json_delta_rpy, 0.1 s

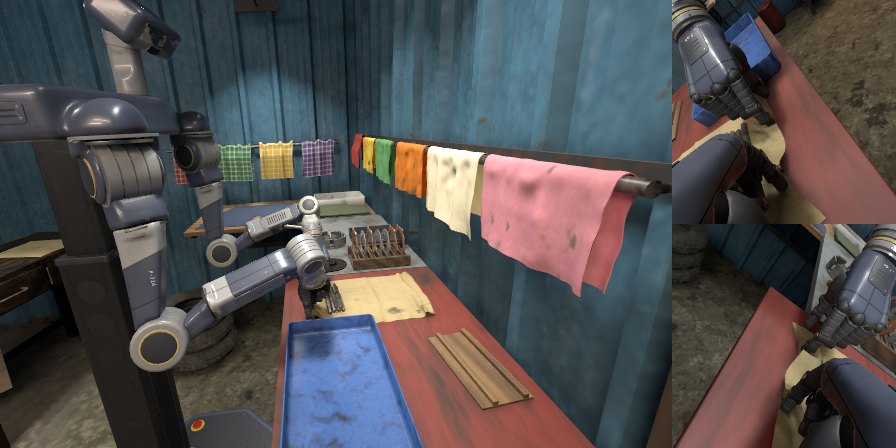R 377 -62 834, 1 1 -100, 11 99 1, 33, tips 15 13 124, 15 80 125, 7 43 74, -10 40 66, -22 40 59. L 389 96 835, 1 -1 -100, -4 100 -1, 28, tips 15 -18 124, 15 -77 126, 7 -43 74, -9 -40 65, -21 -39 59. Base. Camera 384 -801 1290, 9 95 -29, 99 -11 -5

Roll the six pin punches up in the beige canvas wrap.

{"right": {"grip": 0.18, "thumb": {"thumb_x": 1.0, "thumb_y": 13.1, "thumb_z": -1.0}, "index": {"index_x": 1.0, "index_y": -12.6, "index_z": -1.0}, "middle": {"middle_x": 0.0, "middle_y": 0.0, "middle_z": -2.1}, "ring": {"ring_x": 0.1, "ring_y": 0.3, "ring_z": -1.9}, "little": {"little_x": 0.0, "little_y": 1.0, "little_z": -1.0}}, "left": {"grip": 0.38}}
